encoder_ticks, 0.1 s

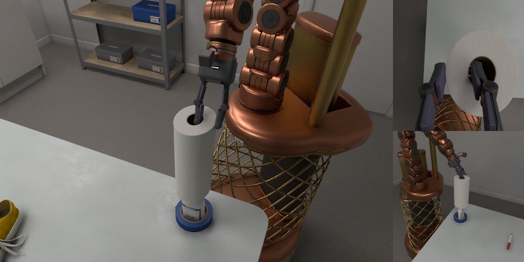R joints -34 -3 -2 30 22 12 152, 396 299 1131, 35 42 -83, 76 -65 -1, 33. Torso joints 575. Camera 613 760 1534, -29 -70 -65, -93 37 1
1659,2016,2022,2393,2300,2186,3772,33,575

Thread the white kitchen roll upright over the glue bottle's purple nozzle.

1658,2016,2022,2394,2300,2185,3770,25,575
